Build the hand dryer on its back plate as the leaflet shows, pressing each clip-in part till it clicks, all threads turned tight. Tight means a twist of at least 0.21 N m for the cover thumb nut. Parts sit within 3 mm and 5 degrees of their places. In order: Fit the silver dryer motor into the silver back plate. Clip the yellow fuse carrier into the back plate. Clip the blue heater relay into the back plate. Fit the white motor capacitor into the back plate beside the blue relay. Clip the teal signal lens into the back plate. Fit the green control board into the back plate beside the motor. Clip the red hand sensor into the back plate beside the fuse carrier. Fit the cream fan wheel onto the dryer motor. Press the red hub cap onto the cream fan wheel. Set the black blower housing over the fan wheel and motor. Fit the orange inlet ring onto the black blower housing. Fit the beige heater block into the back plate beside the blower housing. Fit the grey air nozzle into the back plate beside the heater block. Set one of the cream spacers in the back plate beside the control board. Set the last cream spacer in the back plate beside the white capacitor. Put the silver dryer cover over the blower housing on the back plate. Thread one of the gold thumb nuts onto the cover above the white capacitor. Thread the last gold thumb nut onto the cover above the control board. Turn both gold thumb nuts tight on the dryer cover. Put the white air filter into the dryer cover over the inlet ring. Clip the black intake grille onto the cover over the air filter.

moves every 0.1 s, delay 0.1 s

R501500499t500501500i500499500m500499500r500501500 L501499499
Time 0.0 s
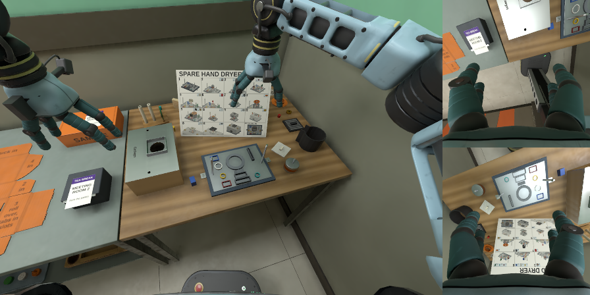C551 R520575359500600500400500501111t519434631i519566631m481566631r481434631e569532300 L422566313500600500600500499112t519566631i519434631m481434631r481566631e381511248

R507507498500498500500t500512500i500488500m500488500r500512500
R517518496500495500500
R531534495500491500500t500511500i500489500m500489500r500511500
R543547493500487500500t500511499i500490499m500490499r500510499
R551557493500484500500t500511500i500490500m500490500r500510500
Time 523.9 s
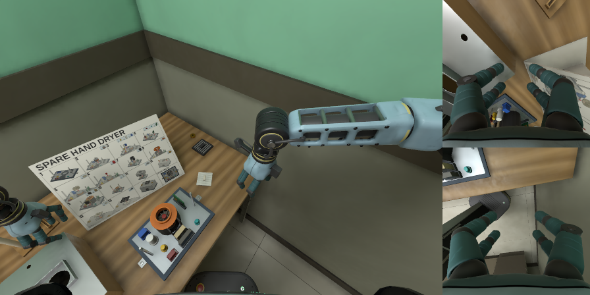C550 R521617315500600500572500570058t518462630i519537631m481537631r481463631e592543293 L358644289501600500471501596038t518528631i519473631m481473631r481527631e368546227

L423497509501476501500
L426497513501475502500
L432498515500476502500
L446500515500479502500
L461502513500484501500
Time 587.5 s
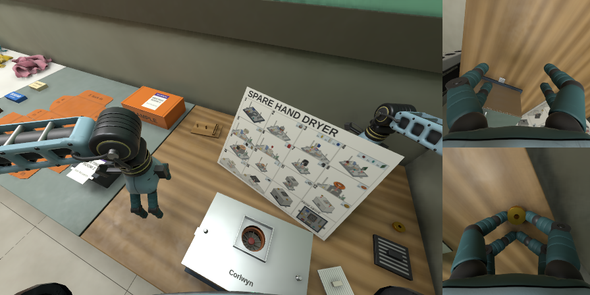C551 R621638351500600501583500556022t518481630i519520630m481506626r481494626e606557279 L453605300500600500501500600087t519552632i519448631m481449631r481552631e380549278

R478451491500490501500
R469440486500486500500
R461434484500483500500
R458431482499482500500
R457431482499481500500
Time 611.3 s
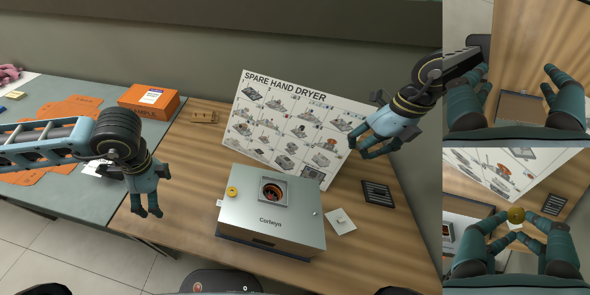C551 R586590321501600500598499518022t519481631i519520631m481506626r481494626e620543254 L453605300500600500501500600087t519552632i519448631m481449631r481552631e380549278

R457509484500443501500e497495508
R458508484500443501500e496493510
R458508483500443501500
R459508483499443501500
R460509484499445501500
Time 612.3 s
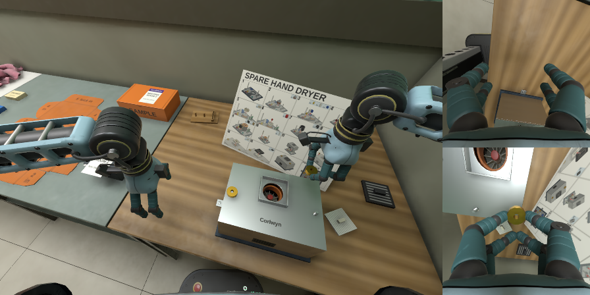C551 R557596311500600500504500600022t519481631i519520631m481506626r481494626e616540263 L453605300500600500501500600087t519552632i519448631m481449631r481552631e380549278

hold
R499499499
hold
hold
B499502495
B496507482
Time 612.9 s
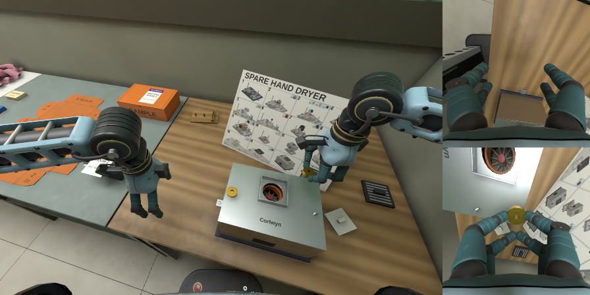C551 R557596311500600500501500600022t519481631i519520631m481506626r481494626e616540262 L453605300500600500501500600087t519552632i519448631m481449631r481552631e380549278

B491514463
B488520447
B486523438
B487523439
B488520448
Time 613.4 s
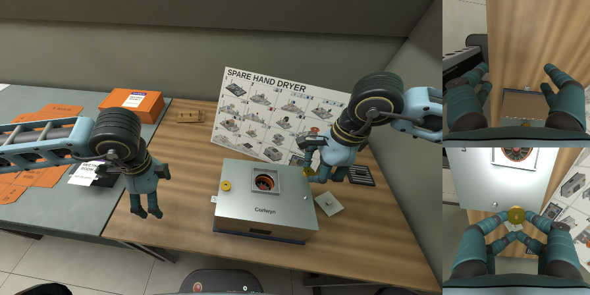C550 R557596311500600500501500600022t519481631i519520631m481506626r481494626e616540260 L453605300500600500501500600087t519552632i519448631m481449631r481552631e380549280

B492513464
B496506483
hold
hold
hold
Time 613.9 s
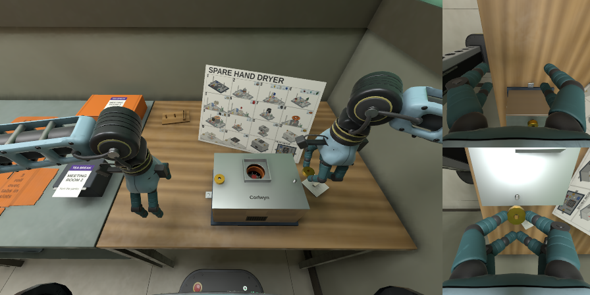C551 R557596311500600500501500600022t519481631i519520631m481506626r481494626e616540263 L453605300500600500501500600087t519552632i519448631m481449631r481552631e380549278

hold
hold
hold
hold
hold
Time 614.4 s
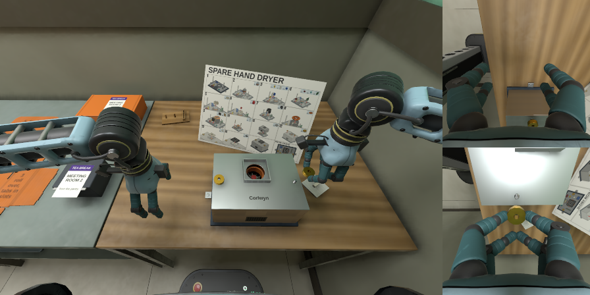C550 R557596311500600500501500600022t519481631i519520631m481506626r481494626e616540263 L453605300500600500501500600087t519552632i519448631m481449631r481552631e380549278

R500506499
R500513498
R500517497
R500516498
R500511498
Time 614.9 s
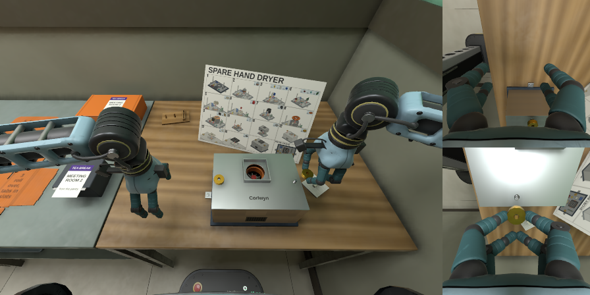C551 R557600311500600500501500600022t519481631i519520631m481506626r481494626e616542263 L453605300500600500501500600087t519552632i519448631m481449631r481552631e380549278

hold
hold
hold
R500500499
hold
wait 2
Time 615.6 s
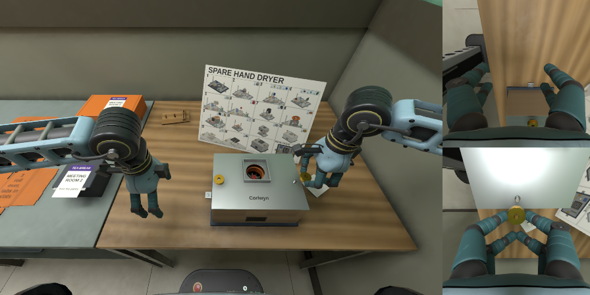C551 R557603311500600500501500600022t519481631i519520631m481506626r481494626e616542263 L453605300500600500501500600087t519552632i519448631m481449631r481552631e380549278

R500500499
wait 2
R499500499
R497500499
R494501499501500500500
R493501499
R492502499
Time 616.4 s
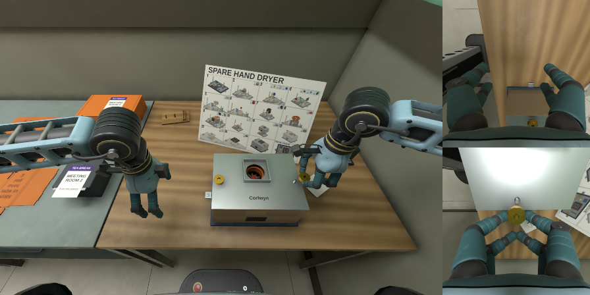C551 R556603311500600500501500600022t519481631i519520631m481506626r481494626e616542264 L453605300500600500501500600087t519552632i519448631m481449631r481552631e380549278

R492502500501500500500
R492502500
R493501500
R494501499501500500500
R496502499
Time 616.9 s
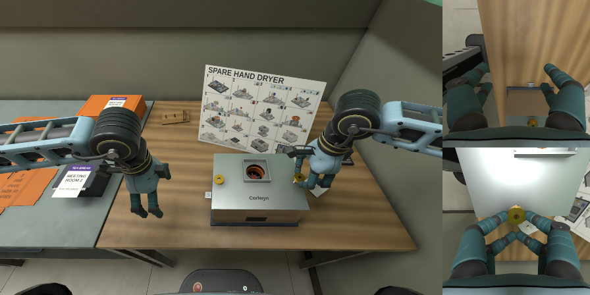C551 R553604311500600501501499600022t519481631i519520631m481506626r481494626e615542266 L453605300500600500501500600087t519552632i519448631m481449631r481552631e380549278

R498504499
R499505499
R499506499
R500507499
R500507499
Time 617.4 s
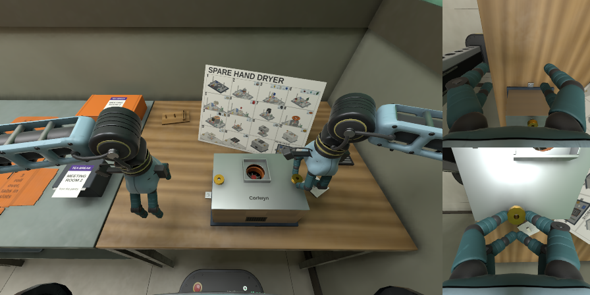C551 R552606311500600501501499600022t519481631i519520631m481506626r481494626e615542267 L453605300500600500501500600087t519552632i519448631m481449631r481552631e380549278

R500505499
hold
hold
R500500499
hold
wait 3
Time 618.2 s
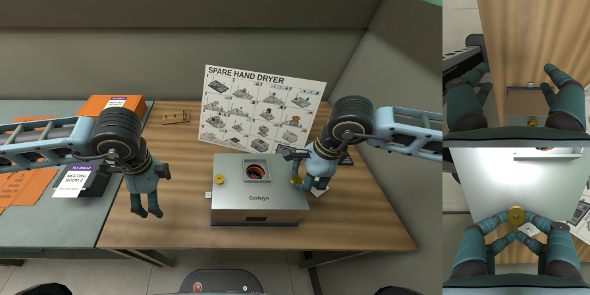C551 R552607311500600502501498600022t519481631i519519631m481506626r481494626e615542267 L453605300500600500501500600087t519552632i519448631m481449631r481552631e380549278

hold
R500500497500516499500t500515494i500473488m500490495r500510495
R499500494500534499500t500525488i500460476m500477485r500523485
R498500491500554499500t500531483i500454466m500470477r500530477
R496500489501566500500
R493500490501573500500t500532483i500454466e497496504
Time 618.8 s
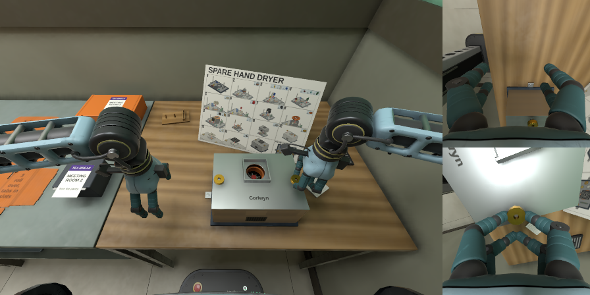C550 R551607309501600502546498589020t519482630i519519631m481505626r481496626e615543267 L453605300500600500501500600087t519552632i519448631m481449631r481552631e380549278

R491500491501576500500t500531483i500455467m500471478r500528478
R489500493500578500500
R488500495500578500500t500530484i500455468m500472479r500528479
R488500498500578500500
R488500501501578500500e490495514
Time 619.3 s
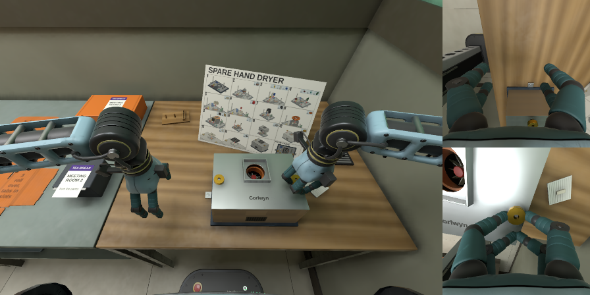C550 R547607307502600500600498504020t519482630i519519631m481505626r481496626e613542270 L453605300500600500501500600087t519552632i519448631m481449631r481552631e380549278

R488501504501578500500e490494514
R489500506501579500500e490492513
R491500508501579500500
R493500510501578500500t500529485i500456469r500527480
R496500511501578500500
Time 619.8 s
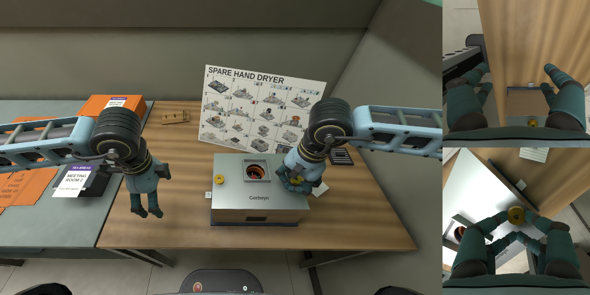C550 R543607309502600499551498414020t519482630i519519631m481505626r481496626e609539275 L453605300500600500501500600087t519552632i519448631m481449631r481552631e380549278

R498500512501578500500
R501500512501578500500e497498504
R504500512501578500500e498497502
R506500511501578500500e499497500
R508500509501578500500e502499497
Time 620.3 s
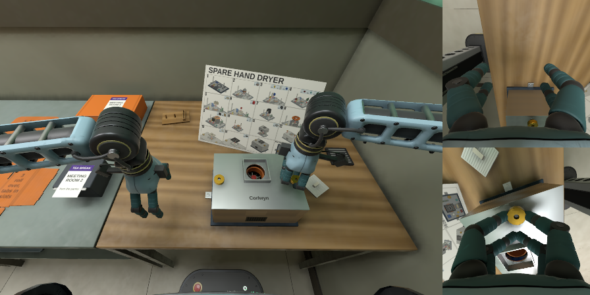C550 R543607314501600498449499414020t519482630i519519631m481505626r481496626e608539277 L453605300500600500501500600087t519552632i519448631m481449631r481552631e380549278

R510500507501578500500e505501494
R512500505501578500500e506501492
R513500502501577500500e506500491
R513500500501574500500
R509500499501554500500
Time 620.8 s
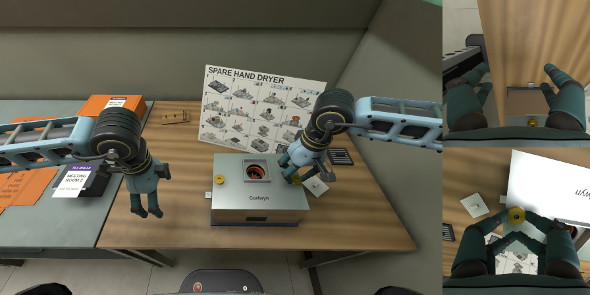C551 R548607316499600500400499502020t519482630i519519631m481505626r481496626e610539273 L453605300500600500501500600087t519552632i519448631m481449631r481552631e380549278

R506500499500531500500
hold
hold
hold
hold
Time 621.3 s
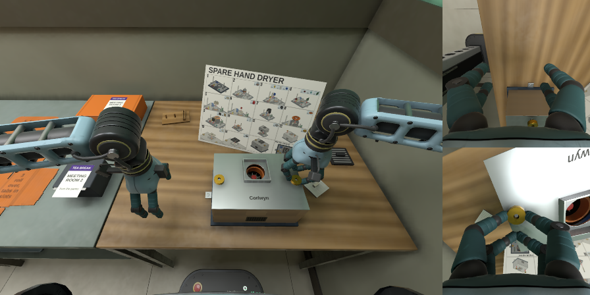C550 R549607316499600500404499529020t519482630i519519631m481505626r481496626e611539272 L453605300500600500501500600087t519552632i519448631m481449631r481552631e380549278

L513497504500490500500t500489500i500511500m500511500r500489500
L527495509500478500500
L545491516500464500500t500490500i500511500m500511500r500489500
L557489521500454500500t500489500i500511500m500511500r500489500
L565488524501447500500t500489500i500511500m500511500r500489500
L568489524501445500500t500493500i500507500m500507500r500493500
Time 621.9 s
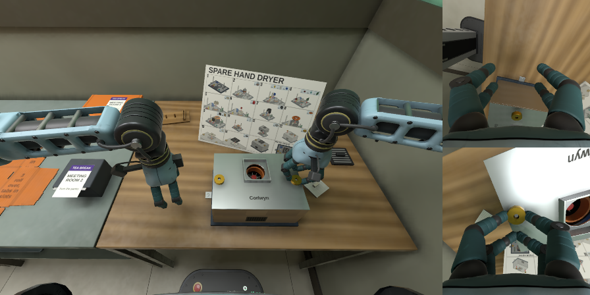C550 R549607316499600500404499529020t519482630i519519631m481505626r481496626e611539272 L467603306499600499463500593058t519537632i519462631m481462632r481538631e395548292

L566492523501446500500t500489497i500519496m500519496r500481496e564491535
L562496522501449499500t500497500i500504500m500504500r500496500
L551499518501458499500t500485497i500520495m500521495r500479495
L539501514501468499500t500502501i500496501m500496501r500504501
L524501508501480499500
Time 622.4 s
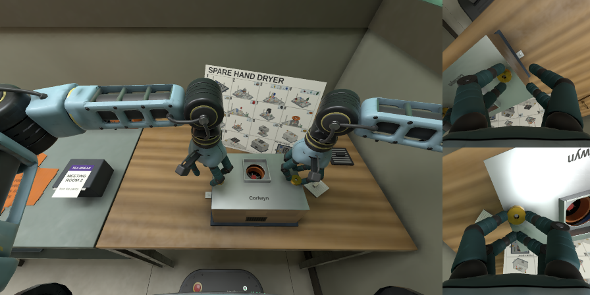C551 R549607316499600500404499529020t519482630i519519631m481505626r481496626e611539272 L491601314499600499413500549027t519522630i519479629m481480629r481521629e417545303

hold
Lr500505501
hold
hold
L500508500t500499500i500501500m500501500r500499500
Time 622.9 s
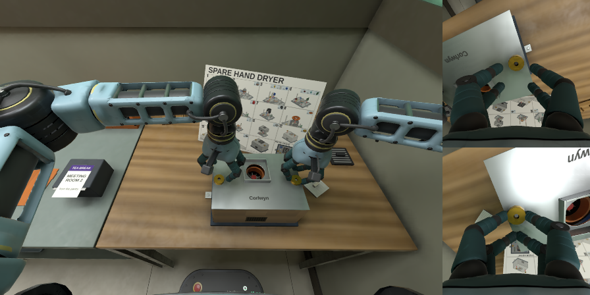C551 R549607316499600500404499529020t519482630i519519631m481505626r481496626e611539272 L495601316500600500407500537041t519529631i519471631m481472631r481529631e420546304

L501516500t500488497i500517496m500517496r500482496
L501519500t500497500i500503500m500503500r500497500
L501515500t500483495i500524492m500524492r500475492
L500509500t500504501i500494501m500494501r500506501
Li500493502m500493502
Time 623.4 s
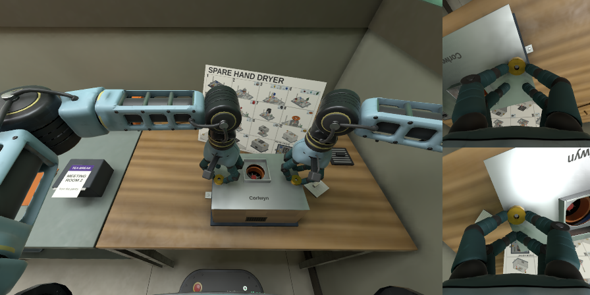C550 R549607316499600500404499529020t519482630i519519631m481505626r481496626e611539272 L495606316500600500407500537023t519521630i519481629m481487628r481513628e420548304

Lt500506502i500491502r500513503
Li500495502
Lt500501500i500499500
hold
R500500500501497499500t500515494i501474488m500485491r500515491 L500499499501499500500t500499500
R499499500501493499500t500499500i500499500m500501500r500501500 L500499499501497500500
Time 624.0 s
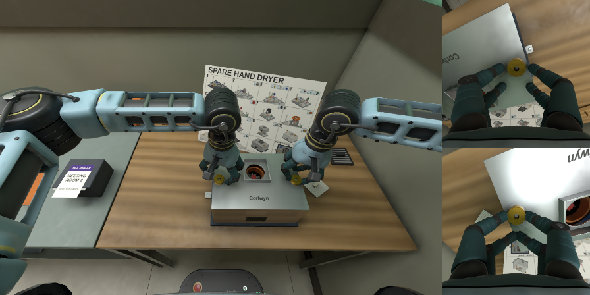C551 R549607316499600500404499529021t519482630i519519631m481505626r481495626e611539272 L495607316500600500407500537036t519526631i519474631m481475631r481525631e420548304

R496499500501480498500t500498500i500502500m500502500r500498500 L499499499501491500500
R493499500500459499500t500496500i500504500m500504500r500496500 L497500500500481500500
R490500498500441499500t500493500i500506500m500510502r500488502 L496500500500479500500
R488499496500430500500t499493500i500506499m500513503r500486503e495498507 L496500499500484500500
R488499494500427500500t499497501m500513504r500486504e494496507
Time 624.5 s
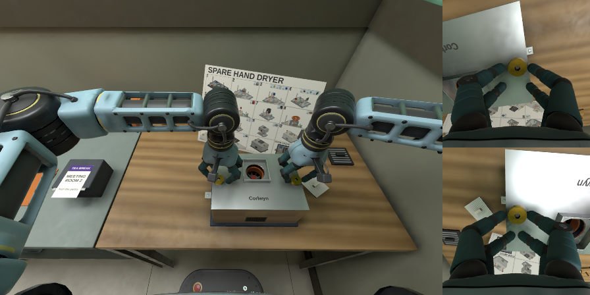C551 R546607316500600500403500475035t519475630i519526631m481515628r481486628e609539274 L494607316500600500402500518035t519525631i519474631m481475631r481525631e419548304

R489499492500426500500i500500499m500510503r500490503
R491499491500425499500i500499500 L499499499
R493500489500425500500i500498501m500504501r500496501
R495500488500425500500
R497500487500425500500e501501498
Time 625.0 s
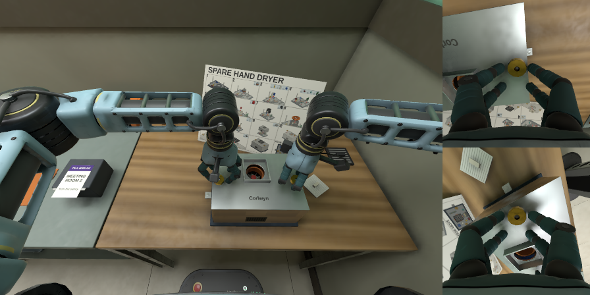C551 R543607312500600500471500404035t518474631i519526631m481525631r481476631e609539275 L494607316500600501401500515035t519525631i519474631m481475631r481525631e419548304

R500499487500425500500
R502499488500425500500
R504499489500425499500
R506500490500425499500
R508499491500425500500e506501490
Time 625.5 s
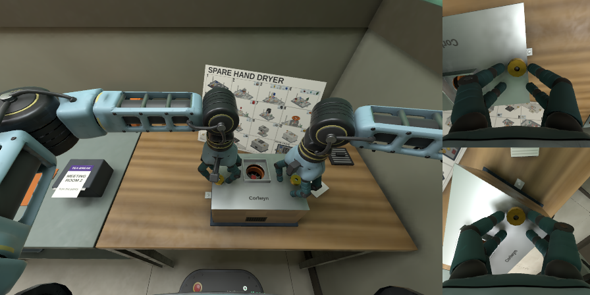C551 R544607308500600500567500426035t518474631i519526631m481525631r481475631e611540273 L494607316500600501401500516035t519525631i519474631m481475631r481525631e419548304

R510500493500425500500
R511499495500425500500
R511499497500425500500
R511500500500425499500
R510500503500425499500e505502493
